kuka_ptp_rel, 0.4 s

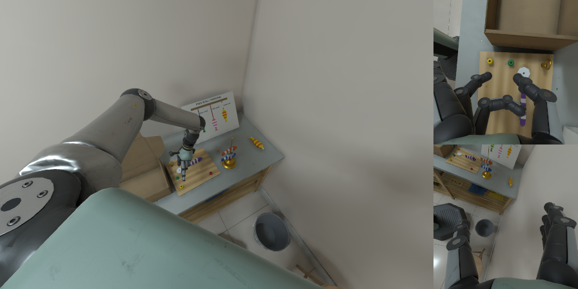R joints 64 116 -62 114 -45 44 126, 413 -467 549, 50 57 -65, 87 -35 35, 126, tips 0 -75 145, 23 74 147, 0 74 147, -23 74 147. L joints 80 32 -131 69 -72 13 0, 432 390 140, -42 23 -88, 60 80 -8, 38, tips 0 23 145, 23 -104 128, 0 -33 146, -23 22 98. Torso joints 928. Base. Head 23 52. Camera 124 28 888, 57 24 -78, 39 -92 0

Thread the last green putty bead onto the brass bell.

L: PTP_REL {A1 -5.69, A2 -6.24, A3 -6.10, A4 -4.83, A5 1.65, A6 -6.78, A7 -6.18}
L: GRIP(38.1)
